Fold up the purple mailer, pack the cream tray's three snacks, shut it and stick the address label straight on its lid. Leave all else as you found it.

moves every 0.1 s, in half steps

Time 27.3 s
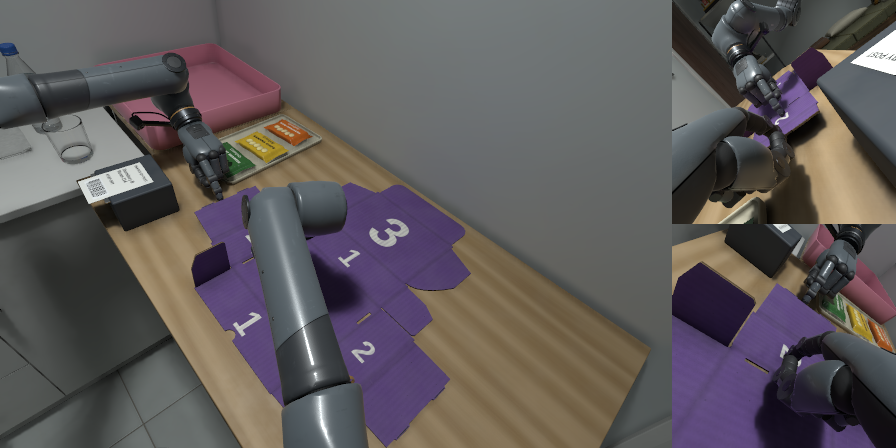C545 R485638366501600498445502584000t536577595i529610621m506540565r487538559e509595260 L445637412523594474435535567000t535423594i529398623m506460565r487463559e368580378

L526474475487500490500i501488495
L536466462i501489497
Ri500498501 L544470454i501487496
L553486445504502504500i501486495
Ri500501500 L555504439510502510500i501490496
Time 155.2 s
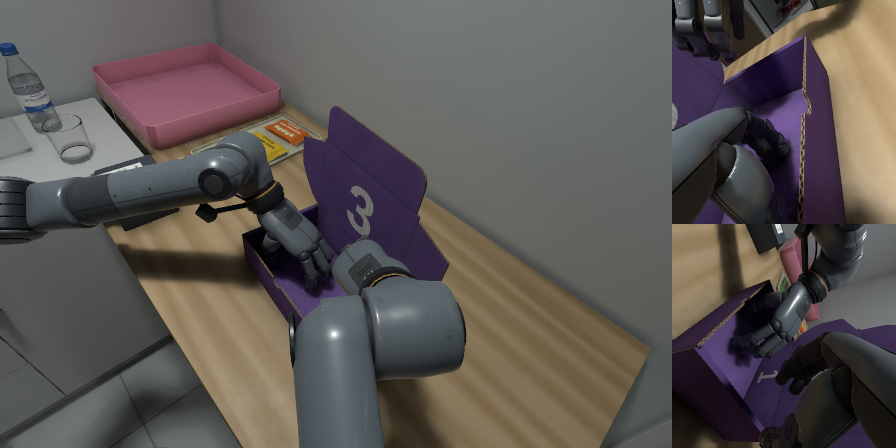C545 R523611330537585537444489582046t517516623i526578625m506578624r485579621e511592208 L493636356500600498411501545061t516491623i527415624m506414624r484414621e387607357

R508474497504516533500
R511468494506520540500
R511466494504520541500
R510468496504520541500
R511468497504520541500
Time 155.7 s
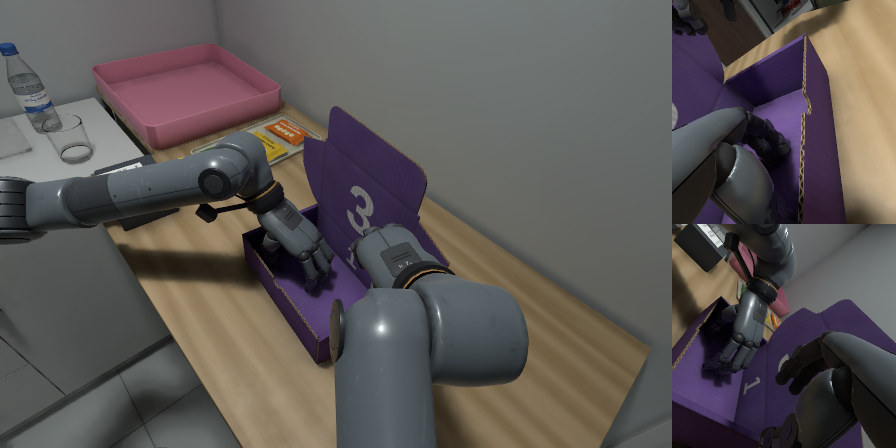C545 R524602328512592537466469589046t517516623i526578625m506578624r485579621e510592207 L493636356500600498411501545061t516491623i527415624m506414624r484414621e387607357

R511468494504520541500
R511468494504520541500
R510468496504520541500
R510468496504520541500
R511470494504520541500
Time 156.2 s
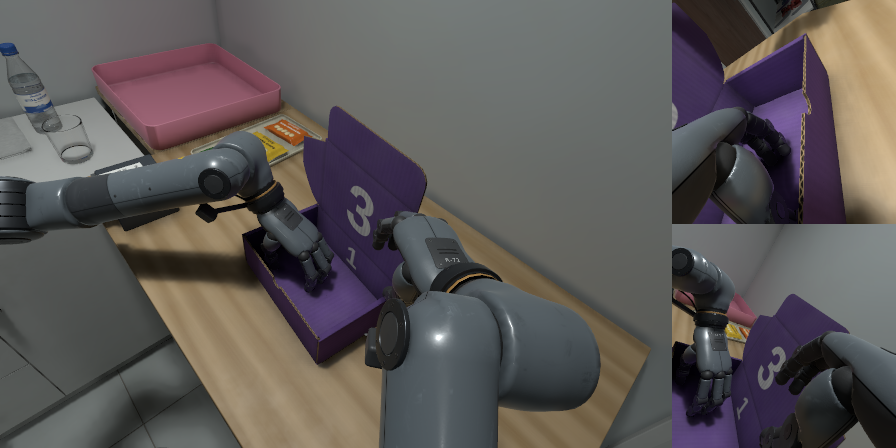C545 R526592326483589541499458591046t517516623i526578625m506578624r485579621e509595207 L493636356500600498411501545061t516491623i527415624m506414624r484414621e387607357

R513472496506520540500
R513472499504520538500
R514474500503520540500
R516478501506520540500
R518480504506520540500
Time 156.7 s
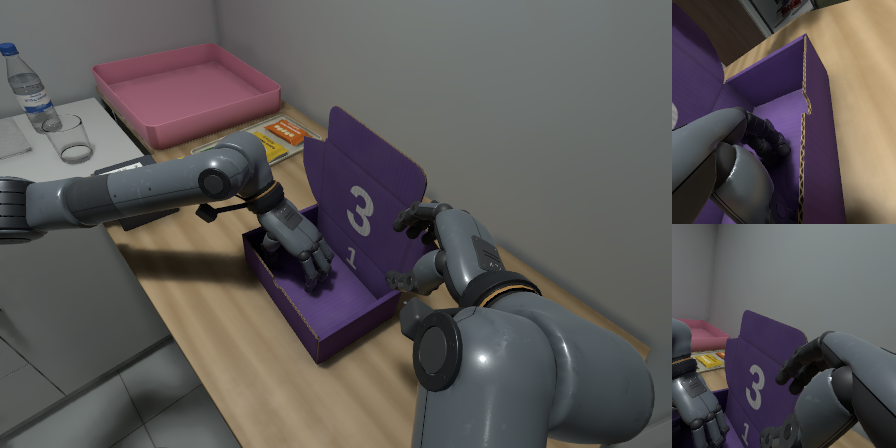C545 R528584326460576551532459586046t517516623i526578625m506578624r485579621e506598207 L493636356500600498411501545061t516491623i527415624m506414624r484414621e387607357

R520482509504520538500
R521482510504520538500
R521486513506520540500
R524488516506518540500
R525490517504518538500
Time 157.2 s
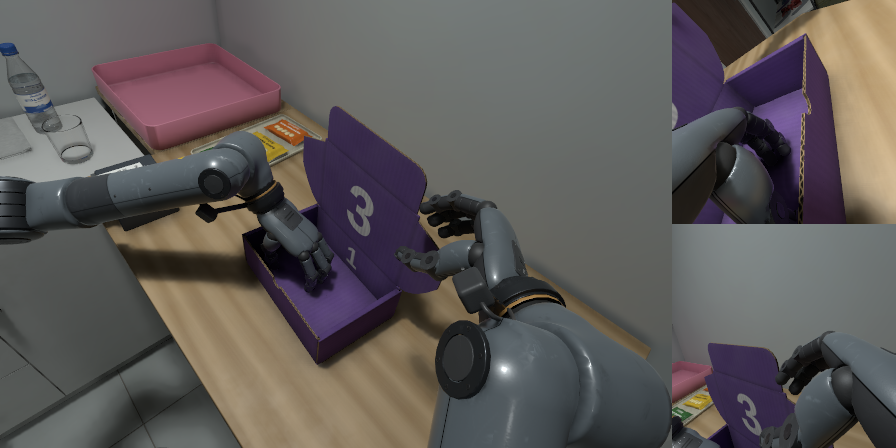C545 R533579328446556563560473576046t517516623i526578625m506578624r485579621e504601210 L493636356500600498411501545061t516491623i527415624m506414624r484414621e387607357

R525490517504520538500
R525492517504520538500
R527492518504518538500
R525490520504520538500
R523492517504518535500
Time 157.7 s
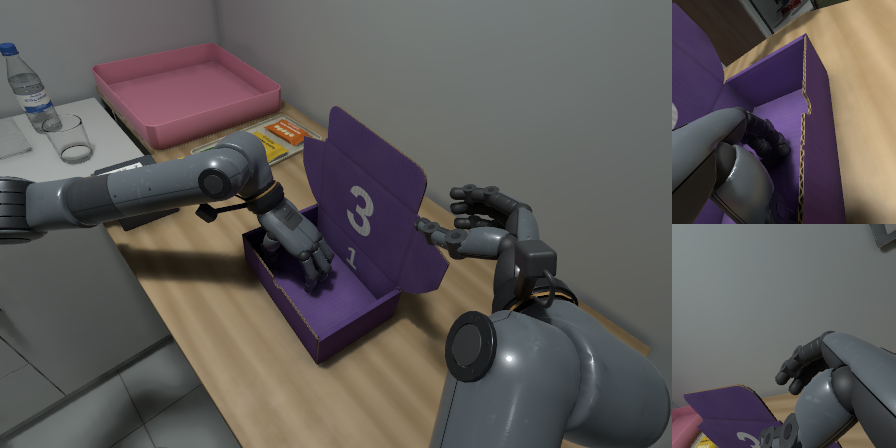C545 R540575333442532575578496562046t517516623i526578625m506578624r485579621e503604215 L493636356500600498411501545061t516492623i527415624m506414624r484414621e387607357

R514496511501512521500
hold
R501500501500500500500
R501502501
hold
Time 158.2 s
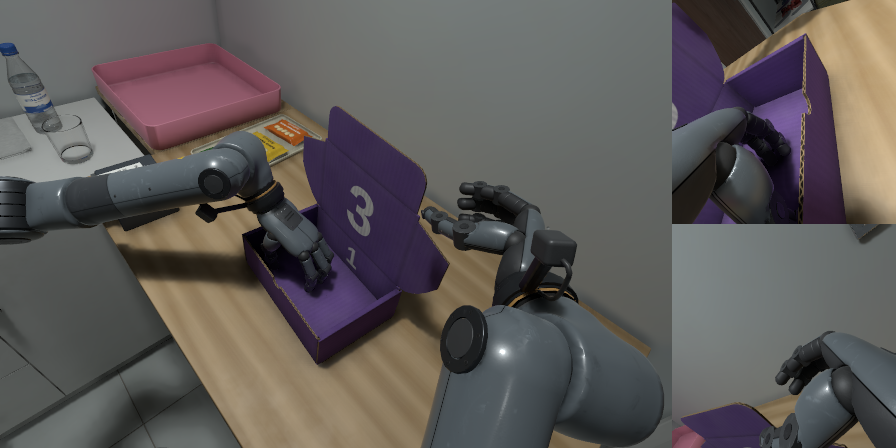C545 R542574334443525578581503558046t517516623i526578625m506578624r485579621e503604217 L493636356500600498411501545061t516491623i527415624m506414624r484414621e387607357

R499502507t500503500i500497500m500498500r500497500
R487502524t500505500m500499500r500496500
R474502542t501514498i499493499m500497499
R469504551t500501500i500498500m500499500
R467504549t501507499i500494499m500497500r500495500
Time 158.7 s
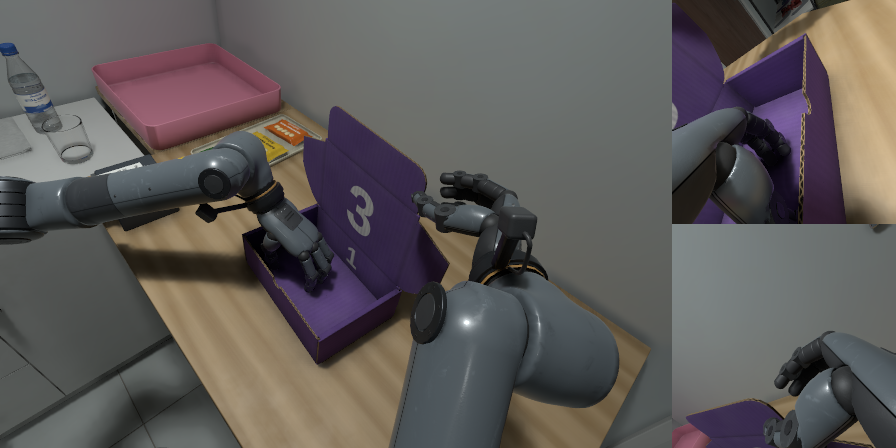C545 R537574342443526578581503558033t517525623i526573624m506576624r485575621e503606221 L493636356500600498411501545061t516491623i527415624m506414624r484414621e387607357

R476504538t500498501i500499500m500499501r500497500
R486504525t500502501i500496501m500496501r500495500
R494502514t500501501i500497501m500496501r500495500
Rt500503500i500495500m500495500r500495500
Rt500504500i499493500m500494500r500494500
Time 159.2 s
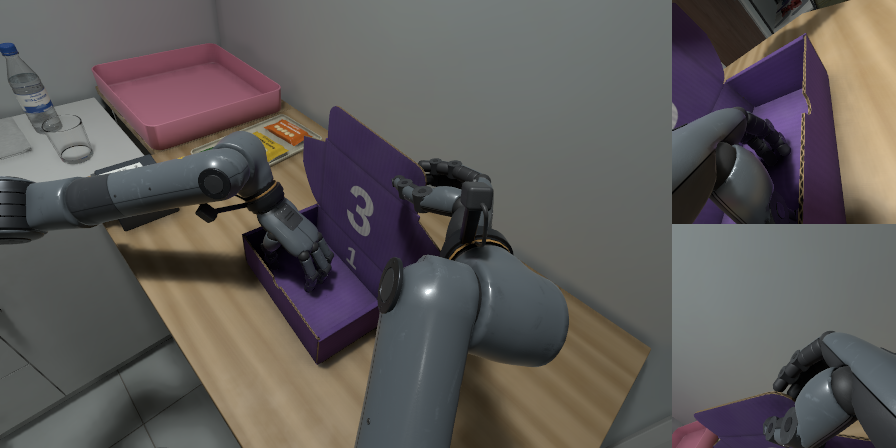C545 R533575347443526578581503558027t517526624i525568625m506571625r486567621e502607225 L493636356500600498411501545061t516491623i527415624m506414624r484414621e387607357

R501502501t500504500i499494500m500494500r500494500
Rt500504500i499494500m500494500r501494500
R501502504t500504500i499493500m500494500r501494500
Rt500504500i499493500m500494500r501494500
Rt500504500i499493499m500494499r501494500
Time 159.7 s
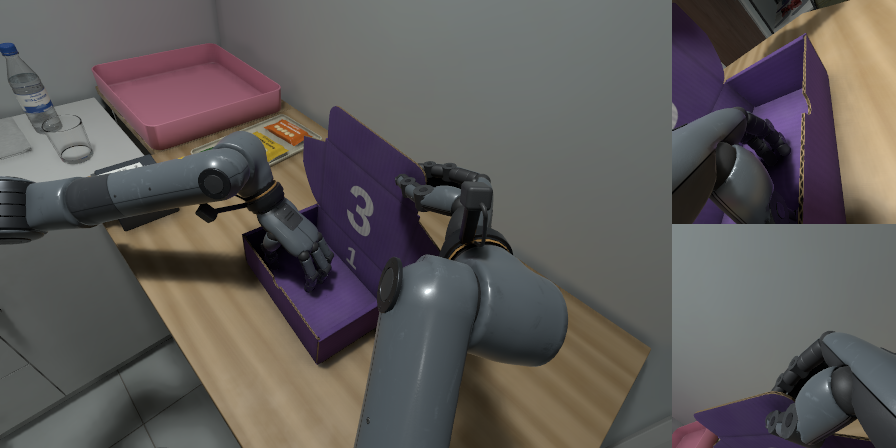C545 R533575348443526578581503558011t517532624i524557625m506561625r486558621e502607225 L493636356500600498411501545061t516491623i527415624m506414624r484414621e387607357

Rt499504500i499494499m500494499r501494500
R500502503t499505500m500494500
Rt500505500m500495500
R499502501504500496500t500502500m500498500r500498499
R494502497514500483500t502513495i499492497m500498498r500497499
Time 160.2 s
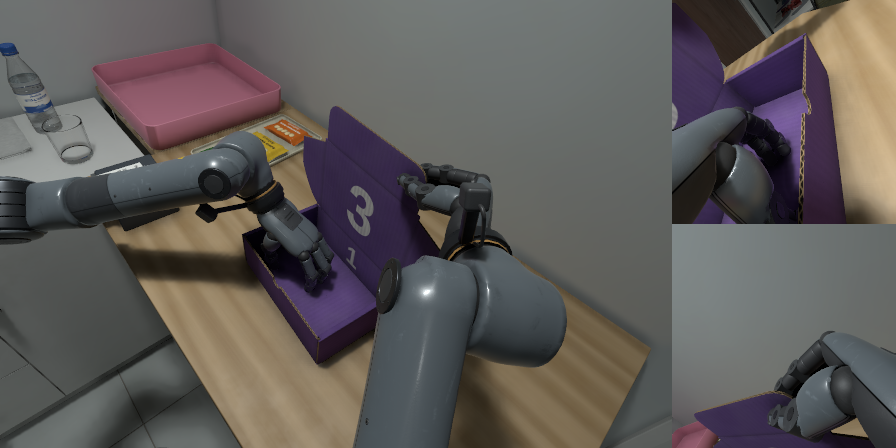C545 R532575347443525578581501558001t517536624i524553625m506553625r487552621e502607225 L493636356500600498411501545061t516492623i527415624m506414624r484414621e387607357

R490504493521500470500t503524490i499486494m500495497r500496498
R489506491524500465500t504530486i498481491m500494496r500496498
R489506491527500462500t503528487
R489508491527500462500t503528487i498479490m500494497
R489510491526500463500i498478490r500499500
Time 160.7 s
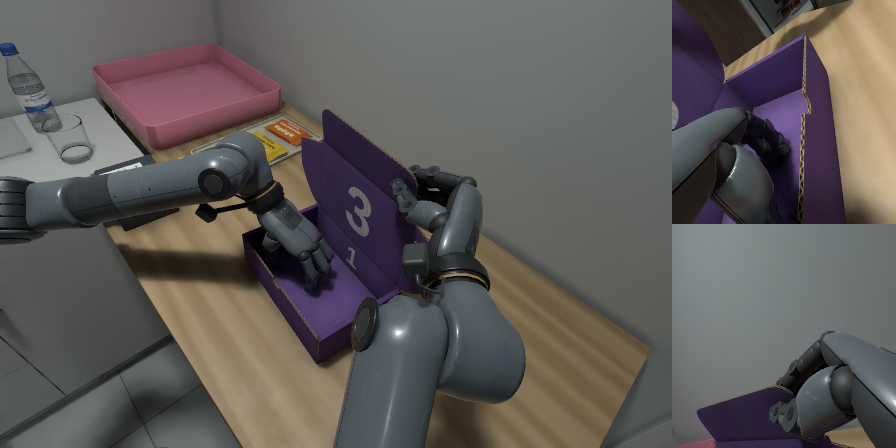C545 R529575345452523584575462554000t518539623i524554625m506551623r487548619e496610218 L493636356500600498411501545061t516491623i527414625m506414624r484414621e387607356

R490514493526498463500m500495498r500499500e509482460
R490516493526498463500e509484469
R492520494526500463500i498475488m500496498r500499500e472518503
R492522494526500463500e433552541
R492526494524500462500t499525488i498473487r500499500
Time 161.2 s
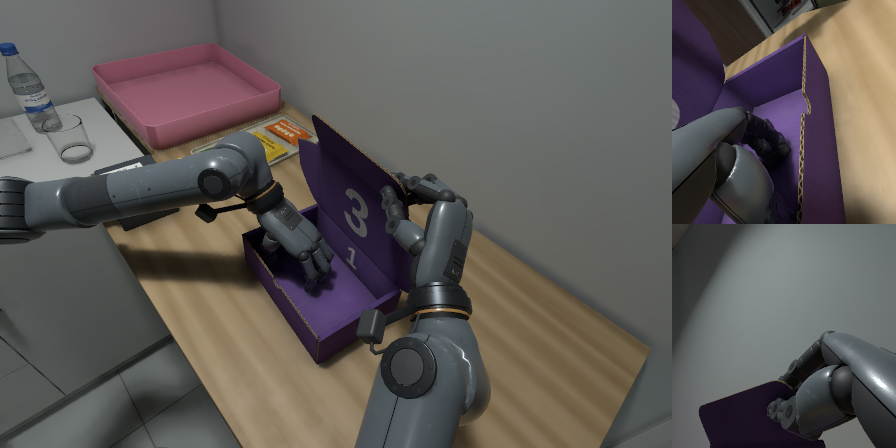C545 R526577342459517590556427539000t520541623i524557626m506550623r487547620e490613217 L492636356501600499411501545061t516491623i527414625m506414624r484414621e387607356

R493530496524500462500
R496534496527500462500
R497534497527498462500e463516551
R499534499524498462500t498523488i498472486r500497499e494504531
R500534500524500462500e514496517
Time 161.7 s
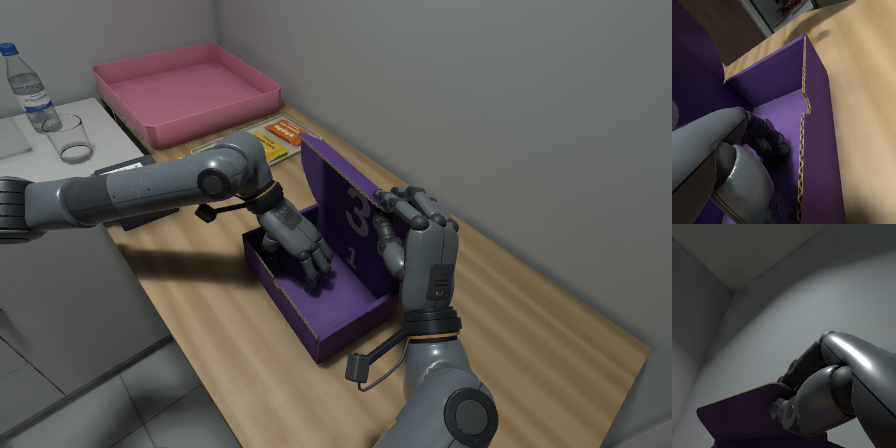C545 R523581341463507593526405518000t519541623i524555626m506553624r487550621e478620230 L492636356501600499411501545061t516491623i527414625m506414624r484414621e387607356

R501532501526500463500i498474487r500494497e520494520
R504532501526498463500e517494531
R504532501526498463500e514494540
R506532503524500465500
R507532504524500465500i498477488r501492496
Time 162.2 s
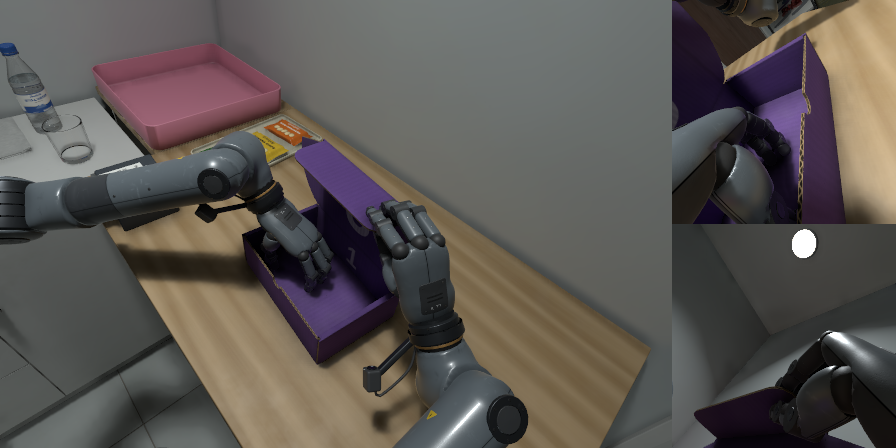C545 R522586340465496593491401492000t517540623i524553625m506553624r487552622e481618239 L492636356500600499411501545061t516491623i527414625m506414624r484414621e387607356

R508532503523498466500
R510528504518498470500
R511526506516498473500
R510524504516498476500
R510522504513500479500t501525489i498479490r501489495e531482511
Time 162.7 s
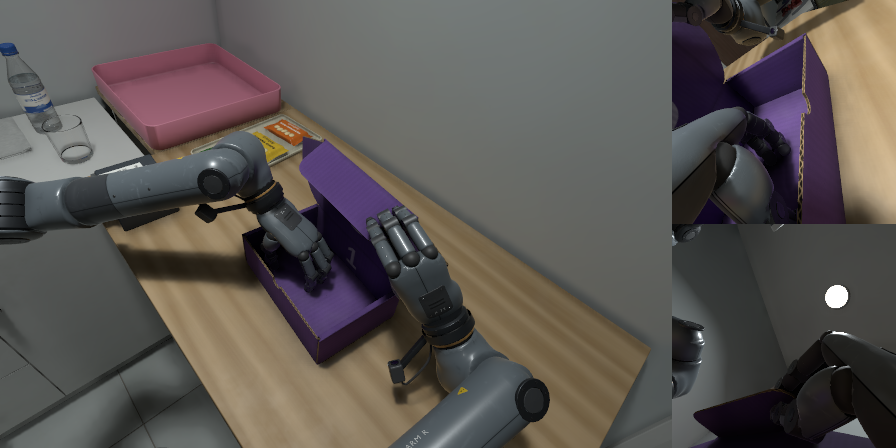C545 R523590341462487592463411472000t516539623i524552625m506553624r487553622e488614248 L492636356501600499411501545061t516491623i527414625m506414624r484414621e387607356

R507518504506500489500e525488500
R506514503500498497500e513494499
R504512501e503500500
hold
hold
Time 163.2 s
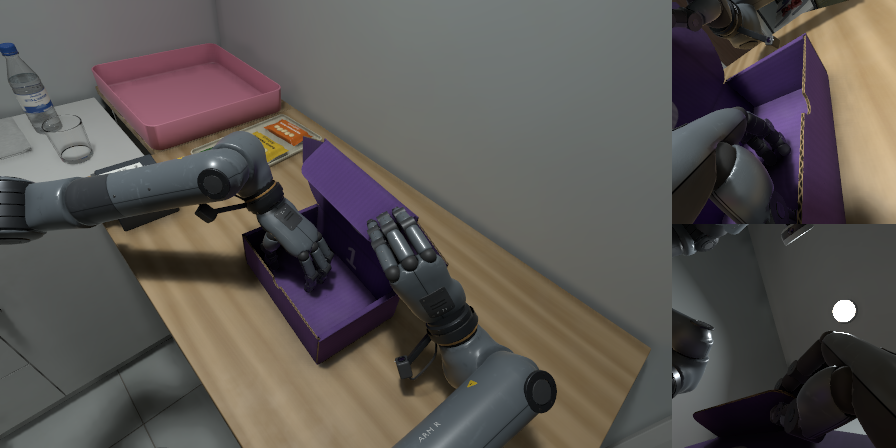C545 R523591341461485591458415468000t516539623i524552625m506553624r487553622e491612249 L492636356500600499411501545061t516491623i527414625m506414624r484414621e387607356

R501504499486498517500
R499496496473498532500t502525489m500494498r501488494
R496492496469500539500
R497490494470500541500t502520492i499484493m500496498r501492496
R500490494470498541500t500507498i500495498m500499499r500497499
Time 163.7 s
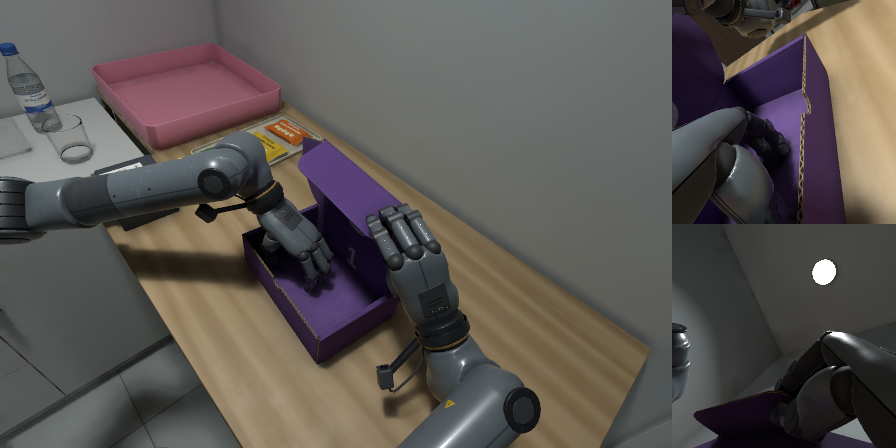C545 R522588340464494593481403486000t516539623i524552625m506553624r487553622e484617241 L492636356500600498411501545061t516491623i527414625m506414624r484414621e387607356

R503488494472498539500t500499500i500501500m500501500r500501500e482510448
R506486494472500539500i500501500m500501500r500501500e489506446
R511486492472500539500t500498500i500501500m500501500r500501500e495500446
R527484473473500535500i500501499m500502499r500501499e504494439
R543486452476502530500t500498500i500501499e514488432
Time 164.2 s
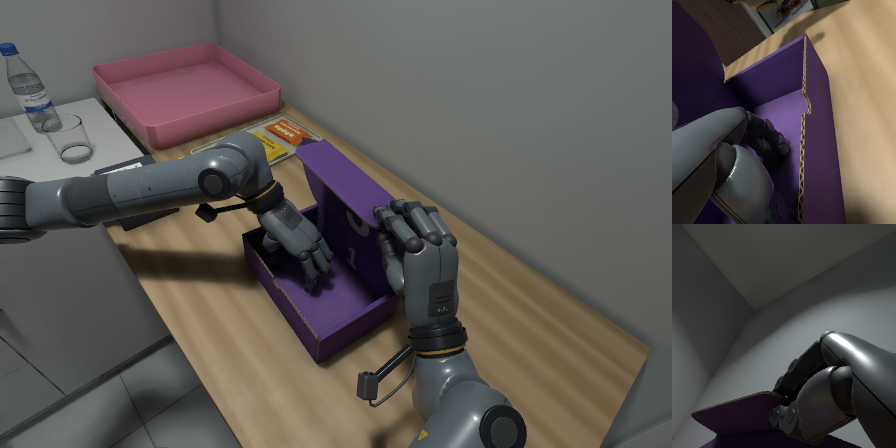C545 R525584337464506593515402512003t516536623i524555625m506556625r487557622e482618227 L492636356500600498411501545061t516491623i527414625m506414624r484414621e387607356

R550490437477506520500t500493500i501512500m500507500r499508499e519482422
R551496432476510507500t501492500i501513499m500508500r499508499e520474421
R547508445473514496500t501494500i501508500r499508500e520468427
R544522462470518487500m500503500r500503500
R542538483468522482500i500499500
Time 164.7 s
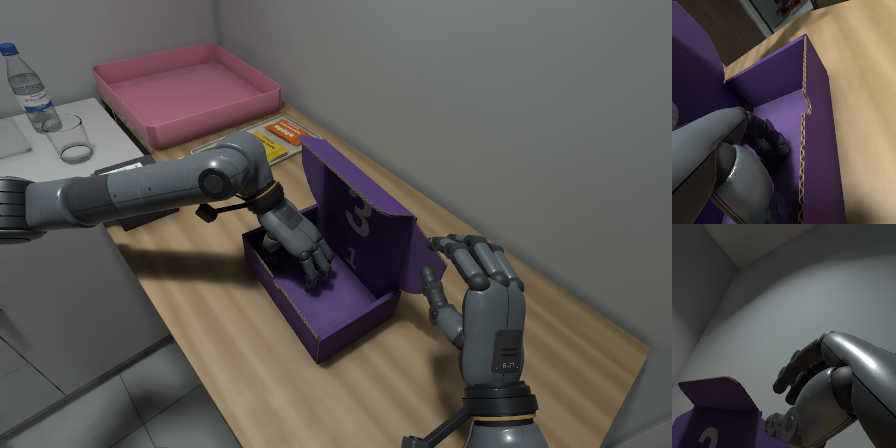C545 R538586321475527593522408533021t517528623i525567625m506565624r486566621e488610207 L493636356500600498411501545061t516492623i527415624m506414624r484414621e387607356

R541552499466524477500i500499500
R542564511466524477500
R541570519466522477500
R541570524465522479500e551444472
R537566523468522479500e562428472
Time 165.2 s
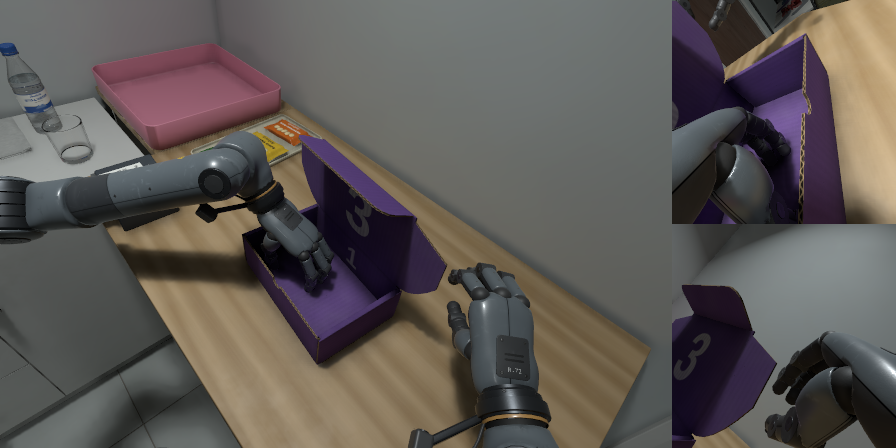C545 R551604323503558581513419558021t517528623i525566625m506565624r486566621e497600198 L493636356500600498411501545061t516492623i527415624m506414624r484414621e387607356

R523540511480514486500e541450482
R508514503
hold
hold
R482500510
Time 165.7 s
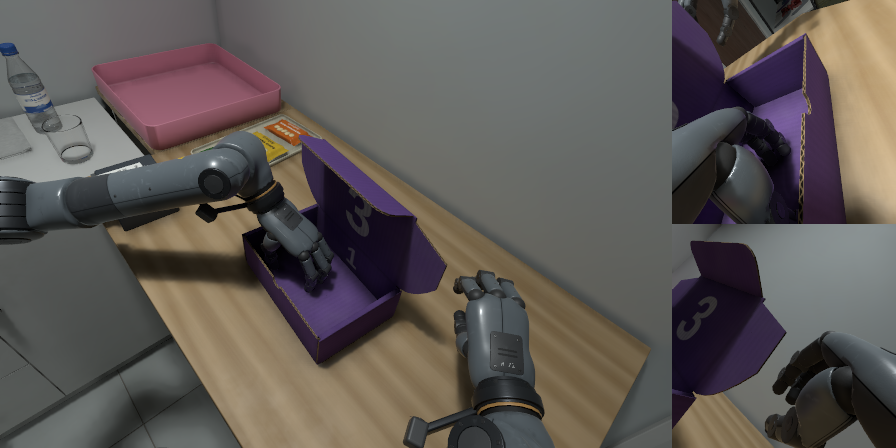C545 R554609324512565575512424564021t517528623i525566625m506565624r486566621e502594196 L493636356500600498411501545061t516491623i527415624m506414624r484414621e387607357

R462500513
R455502500e507464473
R455502489e489482472
R453502487e460522480
R449502494e443550491
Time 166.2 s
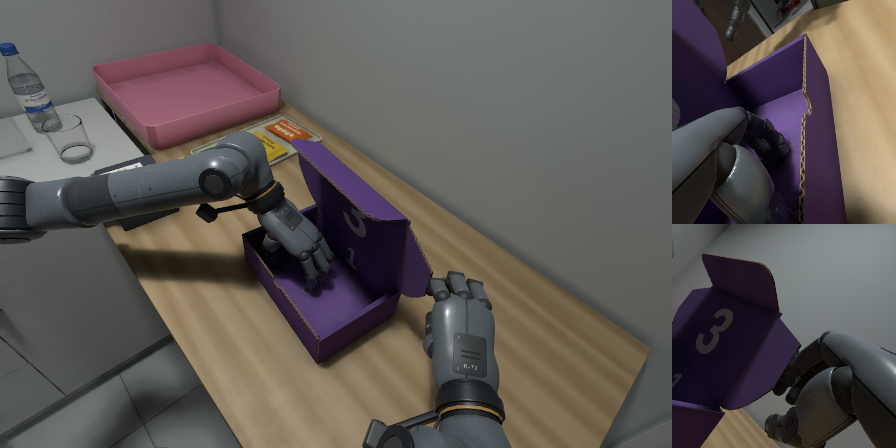C545 R542609322512565576512424563020t517528623i525564624m506565624r486566621e500590190 L493636356500600498411501545061t516492623i527415624m506415624r484414621e387607356

R450500501e438560503
R452500508e438562511
R453502515i500502500e442558521
R458502522e446554528
R465500530i500503500e456548538
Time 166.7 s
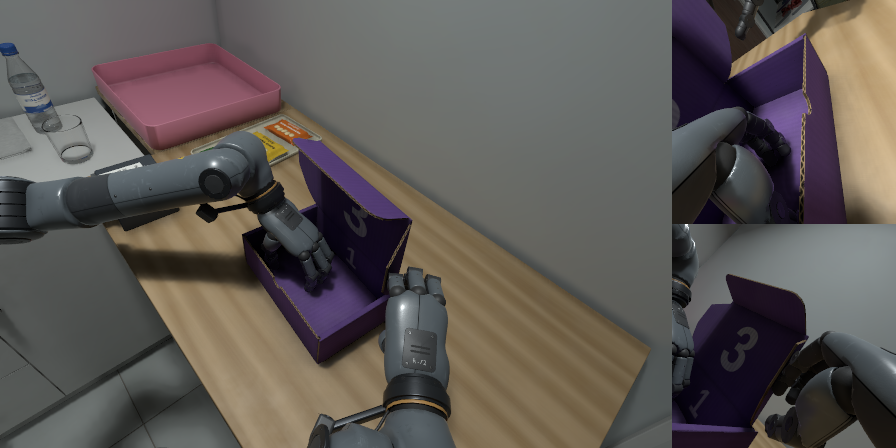C545 R530609324511564576512424563020t517528623i525564624m506565624r486566621e484605193 L493636356500600498411501545061t516492623i527415624m506415624r484414621e387607356

R469500537i500503501e466542542
R476500541e476534544
R483502540i500503501e483528542
R491502525e490516527
Re496506510
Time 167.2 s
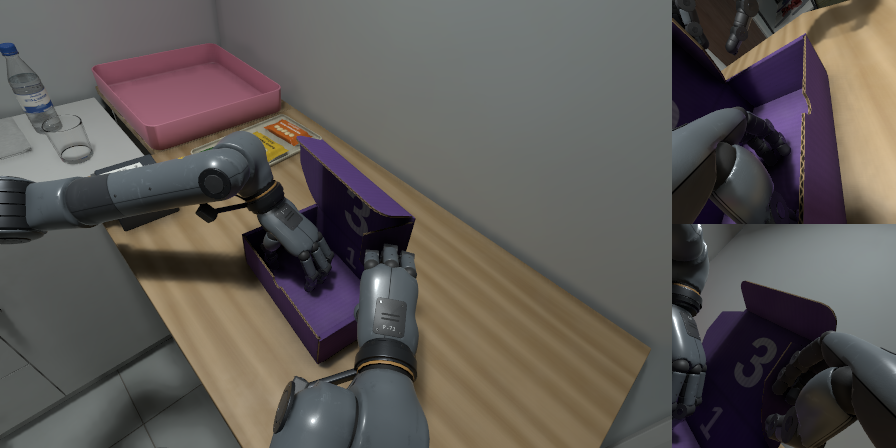C545 R523609334511564576511424563021t517528623i525565625m506565624r486566621e478613204 L493636356500600498411501545061t516492623i527415624m506414624r484414621e387607356

Re500502500
hold
hold
R527502473
R551502444 L497510503
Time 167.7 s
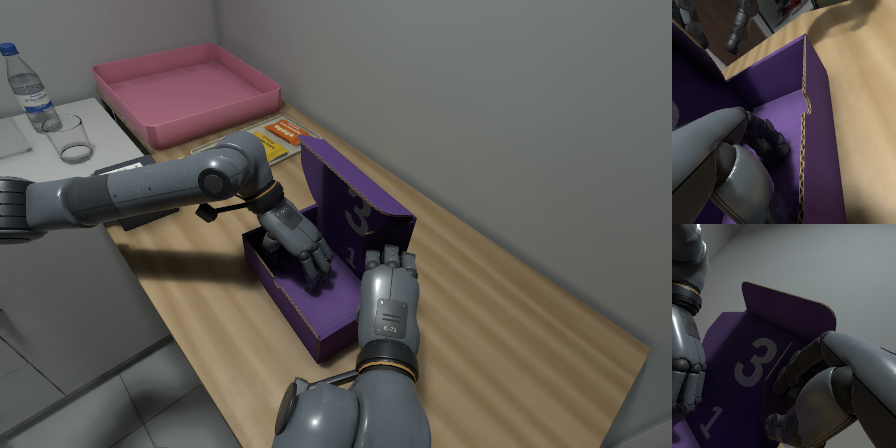C545 R525609331511565576511424564021t517528623i525566625m506565624r486566621e480611201 L492636356500600498411501545061t516491623i527414625m506414624r484414621e387607356

R564502437497500500500 L499492501
R560500446494496500500t500497500i500503500m500504500r500504500e585386430 L500466500
R527496456483490500500t500491500i501508499m500509500r499509500e577380441 L504430501
R492492460472484500500t500486500i501512499m500514500r499510500 L501408504499498499500t500497500i500503500m500503500r500502500
R463492463465480501500t500488500i501511500m500512500r499511500 L491410517496496493500t500491500i499509500m500508500r501508500
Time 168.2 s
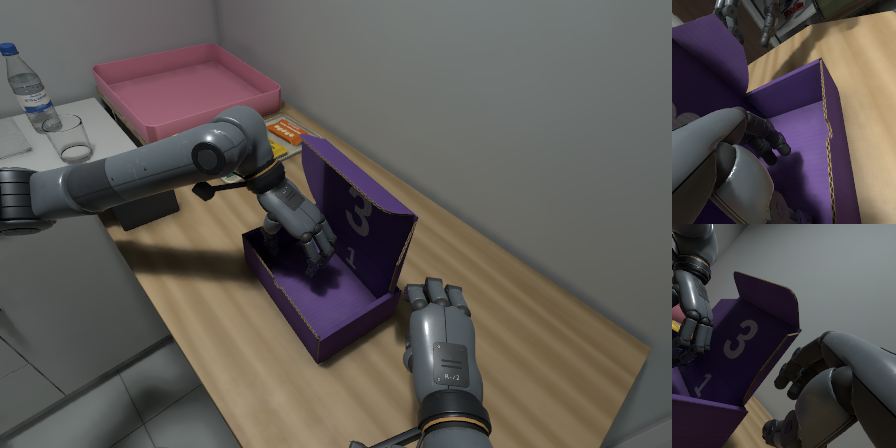C545 R535609316506573568507432573038t517520624i526575624m506574624r485574621e499583183 L493623356500600498410501544061t517492623i527415625m506414624r484414621e389604360

R451492467462478501500 L480426537494496486500t500487500i499512500m500512500r501512500e486494508
R445494479459478501500 L469448562490492479500t500489500i499512500m500512500r501512500
R443494491460480500500 L460466579487488470500t500490500i499512500m500512500r501512500
R442496510459486498500t500494500i500505500m500505500r499506500 L457474590486488466500t500491500i500505500m500505500r501506500
R443500528459490498500 L459478595486488466500t500498500i500505500m500505500r500505500
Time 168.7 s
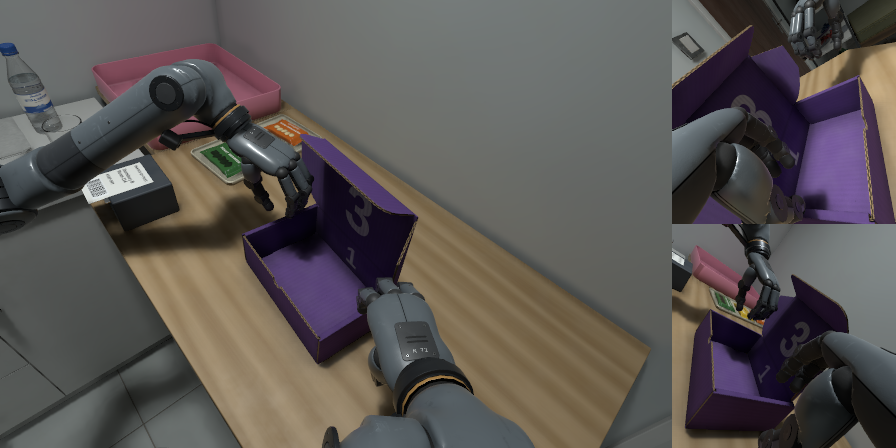C545 R520607311496593536492463593054t517511623i527582625m506582624r484582621e508567184 L485609373524597490410526536027t517475624i525432625m506431624r486432621e379605359

R446502548465496498500 L464482595486486463500t500497500m500503500
R447504566469498497500 L473486592487484462500m500501500
R447504578475500497500 L488492585489484463500t501488497i499507498m500503499e502518476
R450508583480500497500 L507500578489484463500t500499500i500501500m500501500
R461520583483498497500 L534510565490486462500t501493498i500504499m500503499
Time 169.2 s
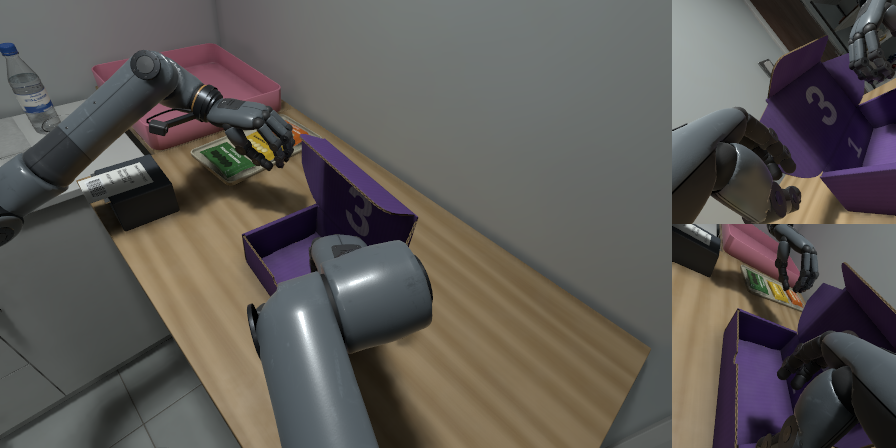C545 R506609328498600508490492599062t516507623i527586625m506586624r484586621e521578212 L481605397558580485422560518015t517468622i525438624m506435624r486434621e376609354

R473534581487496499500 L552516553493486465500t500504502i500496501m500500501
R486554565492496500500 L552518538494488472500t500504501
R494570548496496499500 L542514523497492480500
R498584530499496499500 L524506510499496490500i500499500
R501588516 L507502501
